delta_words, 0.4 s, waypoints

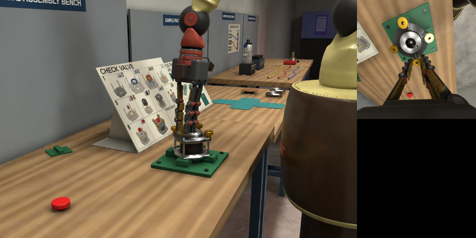R 16 261 915, -9 99 -11, 76 0 -65, 23. Base. Camera 390, 0 26 97, 100 0 0

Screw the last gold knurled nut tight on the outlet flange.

R left 1 down 8 away 2 close 23
